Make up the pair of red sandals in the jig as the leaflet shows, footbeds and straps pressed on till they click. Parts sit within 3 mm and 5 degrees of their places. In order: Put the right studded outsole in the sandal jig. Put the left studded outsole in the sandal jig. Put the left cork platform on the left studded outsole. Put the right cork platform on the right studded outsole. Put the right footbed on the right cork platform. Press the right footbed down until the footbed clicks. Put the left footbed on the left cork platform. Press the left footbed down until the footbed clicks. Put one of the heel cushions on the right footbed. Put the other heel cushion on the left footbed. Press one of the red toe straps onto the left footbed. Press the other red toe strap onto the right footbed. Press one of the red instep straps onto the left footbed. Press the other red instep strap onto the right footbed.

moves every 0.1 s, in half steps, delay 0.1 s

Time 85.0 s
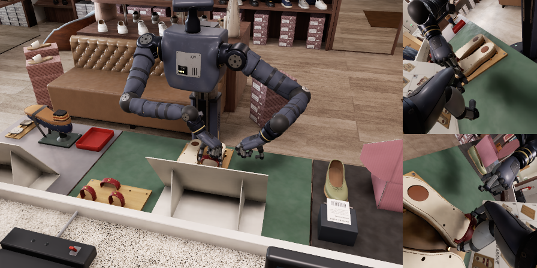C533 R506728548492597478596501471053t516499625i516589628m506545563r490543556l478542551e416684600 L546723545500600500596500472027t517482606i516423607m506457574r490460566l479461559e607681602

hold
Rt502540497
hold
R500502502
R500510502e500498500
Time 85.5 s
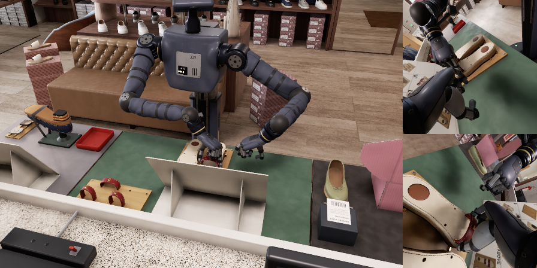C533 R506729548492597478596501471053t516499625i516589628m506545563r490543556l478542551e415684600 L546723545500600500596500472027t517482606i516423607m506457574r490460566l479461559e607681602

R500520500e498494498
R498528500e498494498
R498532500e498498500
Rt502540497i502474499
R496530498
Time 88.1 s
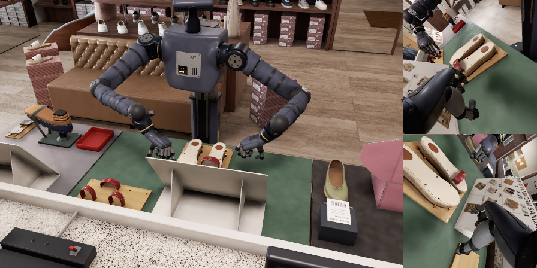C533 R449719537492597476596501472064t515493624i515600625m506544574r490541566l479539559e380673614 L546723545500600500596500472027t517482606i516423607m506457574r490460566l479461559e607681602

R393506480
R393506480500500500500
R393506478
R393506478498498500500e483492515
R391506480e487490509
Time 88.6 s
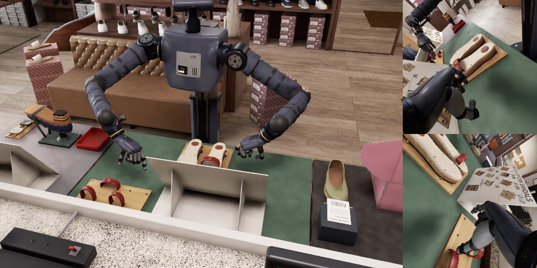C533 R420721531493597476596500473064t515493624i515600625m506544574r490541566l479539559e373672620 L546723545500600500596500472027t517482606i516423607m506457574r490460566l479461559e607681602

R395512480e496496502
R417540484e508510497
R445568488e519526493
R474570494e519526493
R492556499
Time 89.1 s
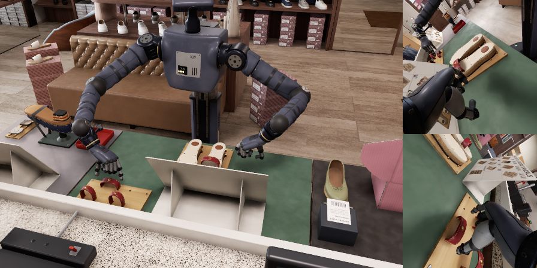C533 R401733527493597475596500473064t515493624i515600625m506544574r490541566l479539559e376675620 L546723545500600500596500472027t517482606i516423607m506457574r490460566l479461559e607681602

R500530500
hold
hold
hold
R498514502t500506500i500494500
R498526504500502500500t500507500
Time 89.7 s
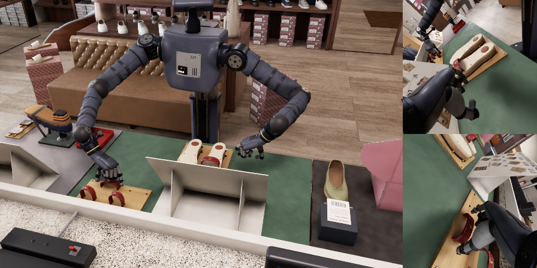C533 R400737527493597475596500473064t515493624i515600625m506544574r490541566l479539559e377677619 L546723545500600500596500472027t517482606i516423607m506457574r490460566l479461559e607681602

R500520502t500506500i500494500
R500506500t500507500i500494500
Rt500507500i500494500
Rt500507501i500494501
Rt501520500i501480500m500500498r500500498l500500498
Rt502533498i502467498m500500497r500500497
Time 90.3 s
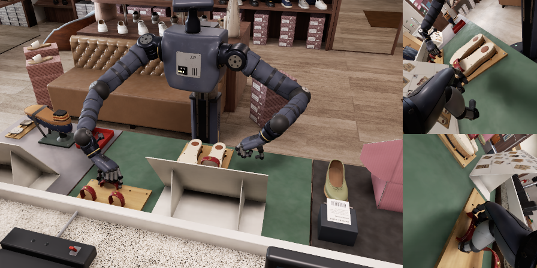C533 R400740527493597475596500472051t515502624i515592625m506544574r490541565l478539559e378679620 L546723545500600500596500472027t517482606i516423607m506457574r490460566l479461559e607681602

Rt502538496i503463496m500500497l501500497
Rt502538495i503462495m500500497r500500497
Rt502538495m500500497r500500497l501501498
Rm500500497l501501498
R500498500m500500497r500500497l500500498
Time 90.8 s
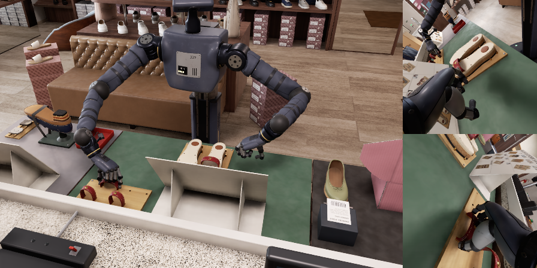C533 R400740527493597475596500472049t515503625i516591625m506544569r490541561l479540555e378679620 L546723545500600500596500472027t517482606i516423607m506457574r490460566l479461559e607681602

R500486500m500500497l500500498
R500468500
R500446500m500500497r500501498l500501498
R502430502
R519422507e477466508
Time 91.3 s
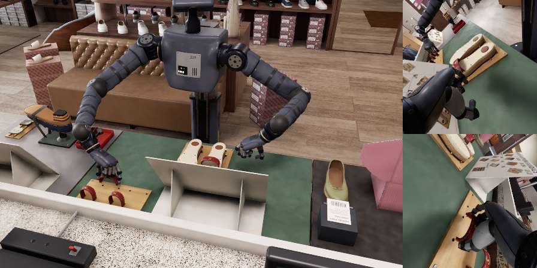C533 R400730527493597475596500472049t515503625i516591625m506544564r490541557l479541552e374675621 L546723545500600500596500472027t517482606i516423607m506457574r490460566l479461559e607681602

R541428515m500501498r499501499l500501499e477468510
R568456525e483484511
R586486530
R596500533t503538495r500501499
R598502535
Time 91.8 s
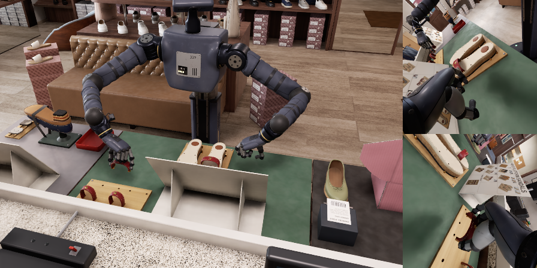C533 R419720534492597475596500472050t515503625i516591625m506545562r490542556l478542551e371671623 L546723545500600500596500472027t517482606i516423607m506457574r490460566l479461559e607681602

R598502535
R596502535
R596502533
R598502533e520504479
R598502535
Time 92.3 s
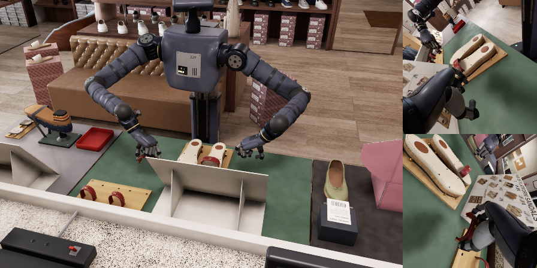C533 R445720544492597475596500472050t515503625i516591625m506545562r490543556l478542551e374674620 L546723545500600500596500472027t517482606i516423607m506457574r490460566l479461559e607681602

R596500535
R596502535
R596502535
R596504535
R588506531
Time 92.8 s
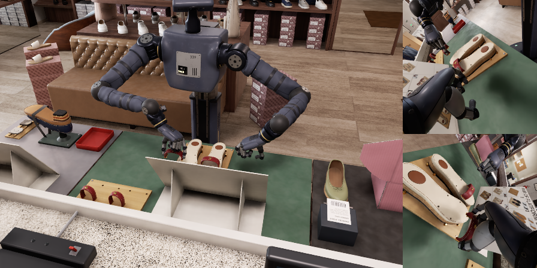C533 R471721553493597475596500472050t515503625i516591625m506545562r490543556l478542551e385677612 L546723545500600500596500472027t517482606i516423607m506457574r490460566l479461559e607681602

R560518523
R529530512
R510522505
R500508500
hold
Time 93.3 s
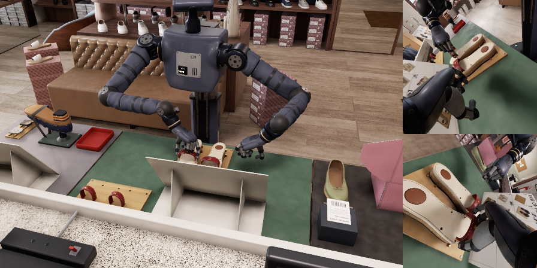C533 R480726556493597475596500472050t515503625i516591625m506545562r490543556l478542551e390681611 L546723545500600500596500472027t517482606i516423607m506457574r490460566l479461559e607681602

Rt504538495i501463495
hold
R500502500
R498504500
R498506500500502500500
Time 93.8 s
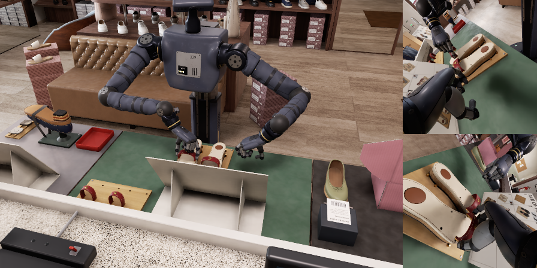C533 R480726556493597475596500472050t518503625i513591625m506545562r490543556l478542551e390682611 L546723545500600500596500472027t517482606i516423607m506457574r490460566l479461559e607681602

R500506500t500538494
R500508500
R500508500
R500510500
R500512500t499537495i505462495
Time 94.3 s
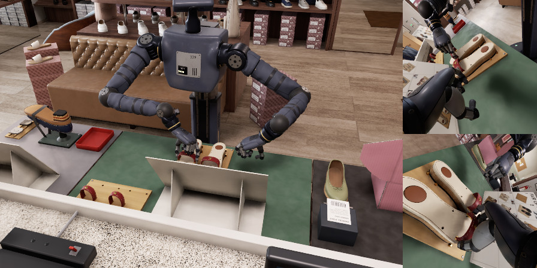C533 R480728556493597475596500471050t517503624i513591625m506545562r490543556l478542551e390683611 L546723545500600500596500472027t517482606i516423607m506457574r490460566l479461559e607681602

R500510502
hold
hold
R500502500
R500494500
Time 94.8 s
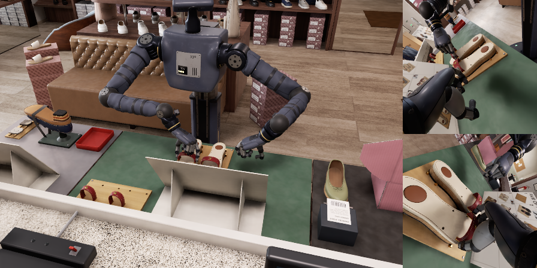C533 R480728556493597475596499471050t515503624i514591625m506545562r490543556l478542551e390683612 L546723545500600500596500472027t517482606i516423607m506457574r490460566l479461559e607681602

R500488500
R500484500
hold
hold
R500498500
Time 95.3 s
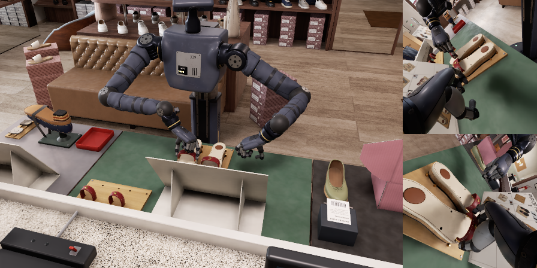C533 R480726556492597475596500471050t514503624i515591625m506545562r490543556l478542551e390682611 L546723545500600500596500472027t517482606i516423607m506457574r490460566l479461559e607681602

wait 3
R500502502
R500504502
R500506502
R500508502
R500508502
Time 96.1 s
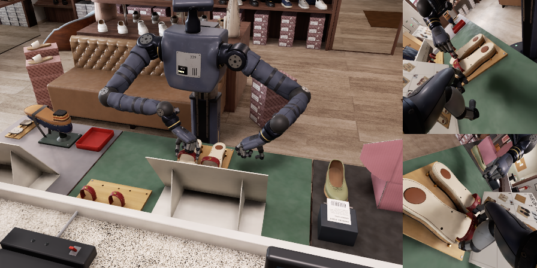C533 R480727556492597475596500471050t514503624i515591625m506545562r490543556l478542551e390682611 L546723545500600500596500472027t517482606i516423607m506457574r490460566l479461559e607681602

R498508500
R498510500
R500512500
R500508500
hold
